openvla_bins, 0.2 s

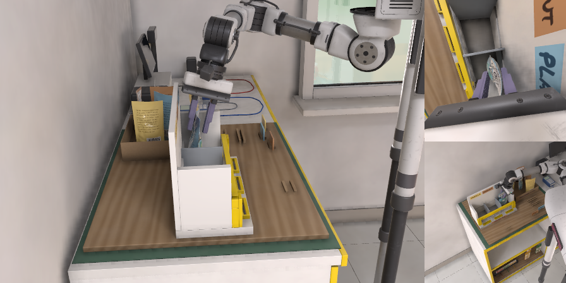R -34 -36 1055, -23 96 19, -96 -19 -19, 27. Base. Camera 527, -3 -92 -40

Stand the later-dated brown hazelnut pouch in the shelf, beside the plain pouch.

122 117 123 127 126 133 62 128 128 128
